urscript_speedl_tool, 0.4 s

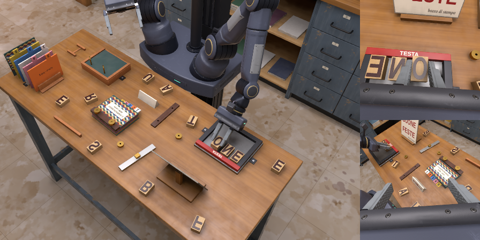R -209 849 1165, 24 63 -74, -97 10 -23, 110. L 148 1091 801, -45 72 -53, -76 0 64, 31. Base. Camera 1143, 0 77 64, 100 0 0

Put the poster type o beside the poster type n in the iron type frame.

speedl(in_tool([0.000, 0.000, 0.000, 0.00, 0.00, 0.00]), a=5) # right
rq_move(0) # right
speedl(in_tool([-0.015, -0.021, 0.014, 0.00, 0.00, 0.00]), a=5) # left
rq_move(202) # left
set_base([0.000, 0.000, 0.000])
